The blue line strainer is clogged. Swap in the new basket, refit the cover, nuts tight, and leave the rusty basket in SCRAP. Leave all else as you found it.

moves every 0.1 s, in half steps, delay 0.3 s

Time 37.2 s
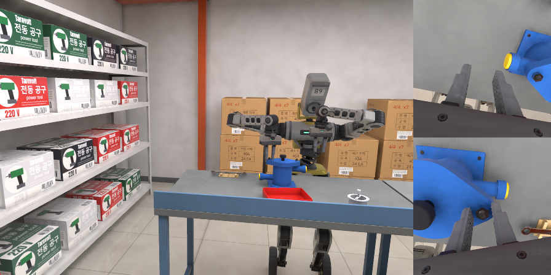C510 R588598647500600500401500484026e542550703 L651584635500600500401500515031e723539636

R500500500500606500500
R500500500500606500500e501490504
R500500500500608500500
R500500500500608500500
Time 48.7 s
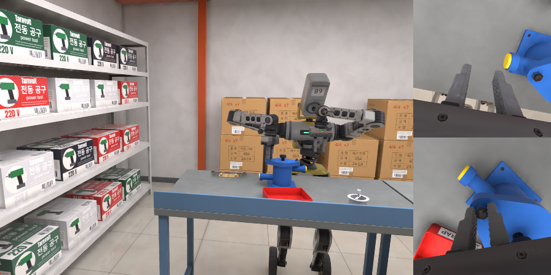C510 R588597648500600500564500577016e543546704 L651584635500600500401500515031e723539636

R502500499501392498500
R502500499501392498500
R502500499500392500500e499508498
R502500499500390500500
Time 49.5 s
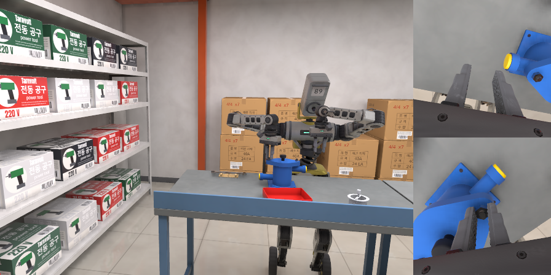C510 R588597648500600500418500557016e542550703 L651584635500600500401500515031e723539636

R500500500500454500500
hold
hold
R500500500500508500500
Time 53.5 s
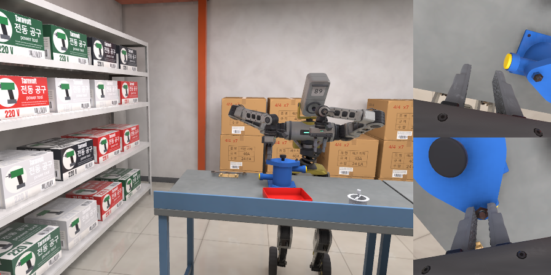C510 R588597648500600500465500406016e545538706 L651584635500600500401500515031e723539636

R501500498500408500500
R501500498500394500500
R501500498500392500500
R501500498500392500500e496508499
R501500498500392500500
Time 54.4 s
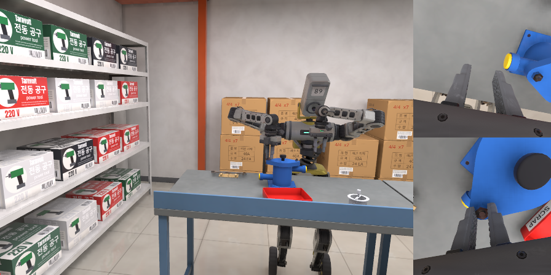C510 R588597648500600500579500438016e544541705 L651584635500600500401500515031e723539636

R501500498500392500500
R501500498501392498500
R501500498501392498500e498506499
R501500498500392500500
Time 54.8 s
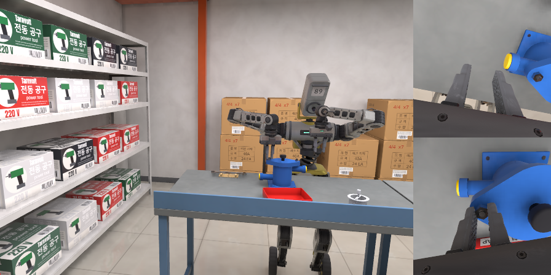C510 R588597648499600500599501516016e544543705 L651584635500600500401500515031e723539636

R501500498498392499500
R501500498501392498500
R501500498500392500500e499506498
R501500498500392500500
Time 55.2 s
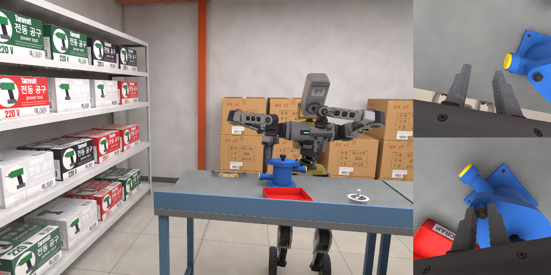C510 R588597648500600500556500583016e543545704 L651584635500600500401500515031e723539636

R501500498500392500500
R501500498500398500500
R502500499500426500500e501500498
R501500498500460500500
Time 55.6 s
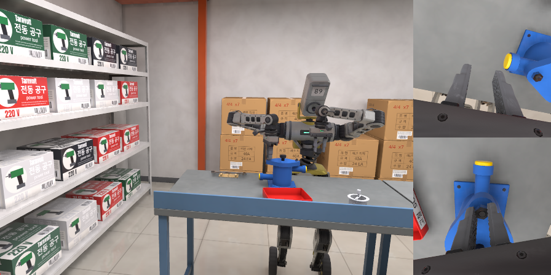C510 R588597648500600500476500597016e543548704 L651584635500600500401500515031e723539636

R501496498500482500500
R500494500
hold
hold
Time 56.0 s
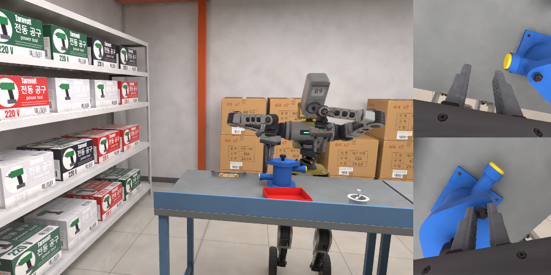C510 R588597648500600500436500577016e542549703 L651584635500600500401500515031e723539636

hold
R500484500
R501470498
R497472495500494500500
R489486488500488500500
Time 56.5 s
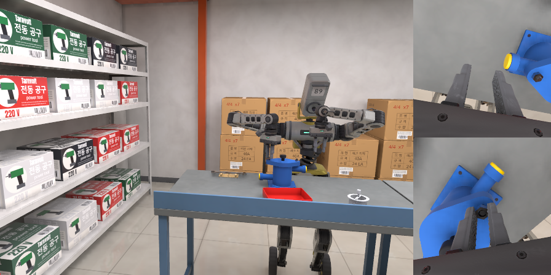C510 R588596648500600500434500575016e542548703 L651584635500600500401500515031e723539636

R478500475500482500500 L491504502
R472512462500476500500 L480508504500502500500
R463526451500474500500 L462510509
R456540445500474500500 L445512515
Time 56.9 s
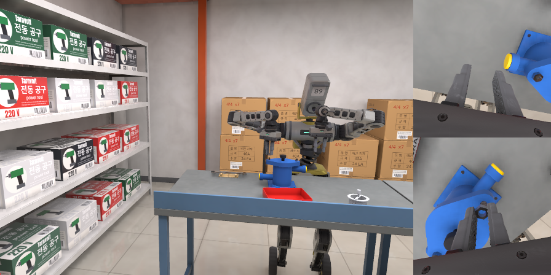C510 R587591646500600500431500572016e543547703 L651584635500600500401500515031e723539636

R453552442500476500500 L430514518
R453558442498476499500e508518473 L421516520e424500510
R453564442498474501500e511518472 L426516517e429500514
R455566442498474501500 L439516515499502502500e442504512
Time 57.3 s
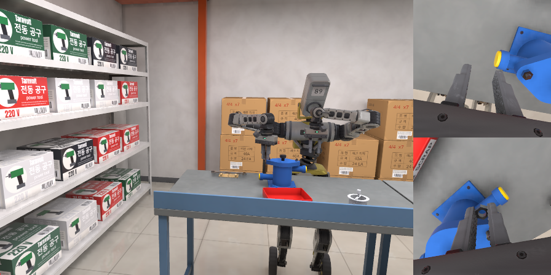C510 R579596636500600501418500557016e544550698 L644586637500600500401500516031e715540636

R461568449500474500500 L457518510499502502500
R467568459500474500500 L475520507
R477568472498480501500 L491522503
R486564483498486501500 L498524501
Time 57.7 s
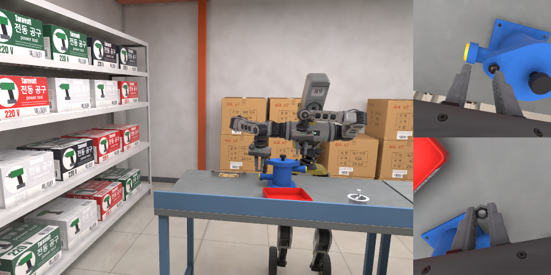C510 R569610623500600500409500541016e546555692 L628590640500600500401500516031e699540638

R494558492500492500500 L500524500
R499550498 L500520500
R502538501 L500510500
R502526501 L500504500
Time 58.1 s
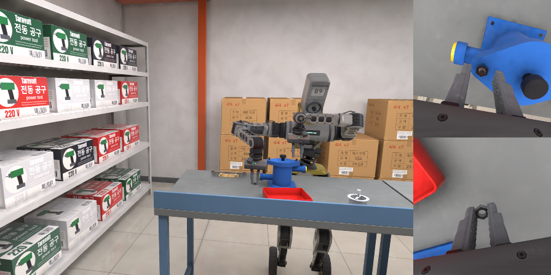C510 R563624617500600500404500527016e549561686 L624594641500600500401500516031e696543638

R500512500
hold
R500502500
hold
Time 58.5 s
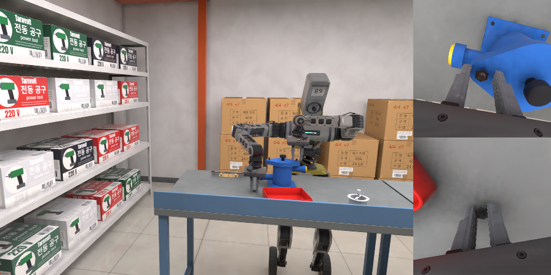C510 R563634616500600500403500525016e549565685 L624597641500600500401500516031e696544638

hold
L501504502
R500502500500500500515 L501506504500502500469
L499506502
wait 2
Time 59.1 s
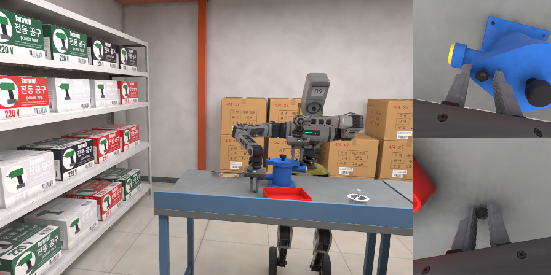C510 R563634616500600500403500525016e549565685 L624598642500600500401500516031e696545637

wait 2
R500488500 L500502500500454500500
R500474500 L500502500501408498500e500482508
R500468500 L500502500501392498500
R500466500500500500521 L500502500500392500500e500478508
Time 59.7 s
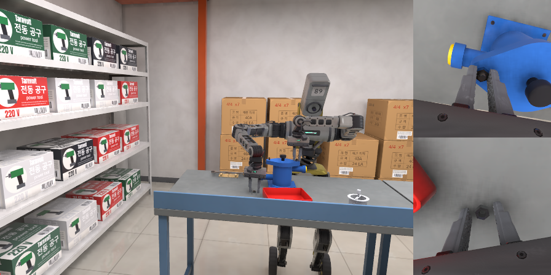C510 R563634616500600500403500525031e549565685 L624598642500600500401500513016e696545637

R499468502500508500500 L500502500500394500500
R499472504500516500500 L500502500500394500500e499478510
R500476508500524500500 L500502500500392500500
R498476512500532500500 L500502500500392500500
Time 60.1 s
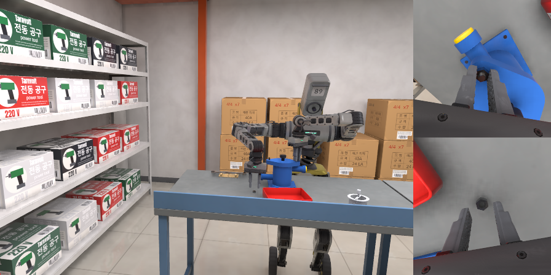C510 R563627616500600500403500526045e549563686 L624598642500600500423500437016e696541639

R498478514500536500500 L500502500500392500500e496476513
R499480518500536500500 L498502499500392500500
R498480520500534500500e490484518 L498502499500392500500e495476515
R497482518500534500500 L498500499500394500500
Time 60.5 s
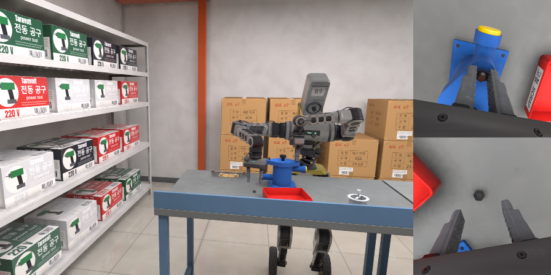C510 R563622618500600500411500545052e548560688 L624598642500600500494500400016e696536641

R499480518500536500500 L498500499500394500500e494474519
R498482520501536498500 L498500499500392500500
R498480520501534498500 L498500499500392500500e493472523
R497480518500534500500 L498500499500392500500
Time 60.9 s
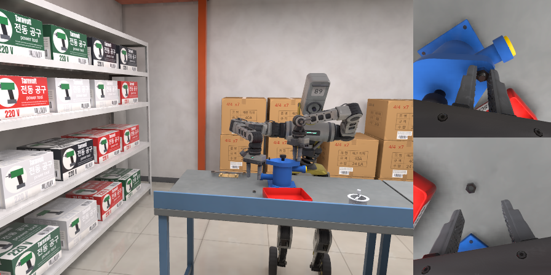C510 R562617622500600500426500568052e546558692 L624598642500600500569500427016e695531644

R497480518500536500500 L501500498500392500500e491474524
R498482520500536500500 L501500498500394500500e495484515
R498482520500536500500 L501500498500394500500
R499482518502534501500 L501500498500398500500e499496504
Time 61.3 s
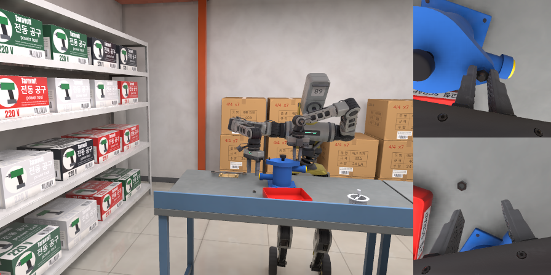C510 R562612627500600499447501585052e544556696 L624598642500600500600500502016e694525649

R499480518502534501500 L501500498500426500500
R499480518500536500500 L501500498500456500500
R498480520500536500500 L501500498498480499500
R498480520500534500500
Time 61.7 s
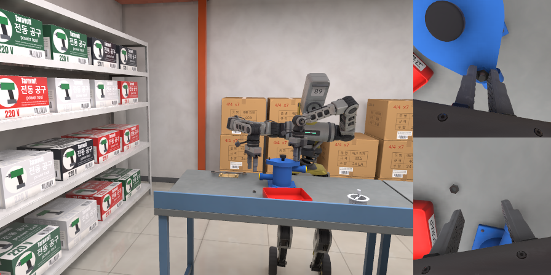C510 R561608631500600500472500596052e542555700 L624598642500600500571500571016e693522652

R499480518500534500500 L501500498500500500500
R499482518500536500500
R499482518500536500500
R499482518500534500500e497490518
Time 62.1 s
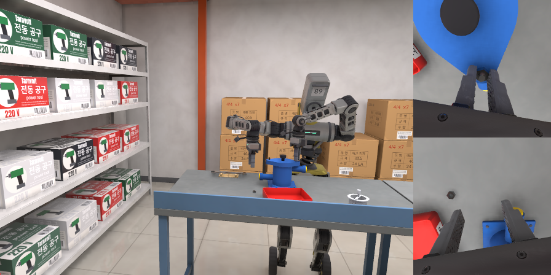C510 R561604636500600500500500600052e541554704 L624598642500600500561500579016e693522653

R499480518501534498500
R499480518500534500500
R498482520500536500500
R498482520500536500500
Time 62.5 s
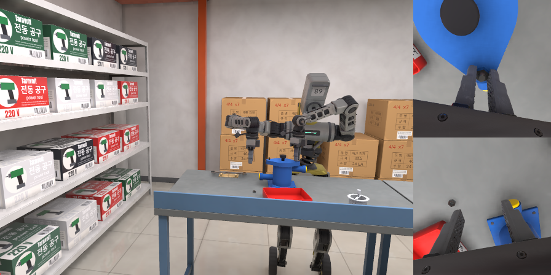C510 R561599640500600500527501596052e540553708 L624598642500600500561500579016e693522652

R499480518500534500500
R497480518500534500500
R499482518502536501500
R499482518500536500500
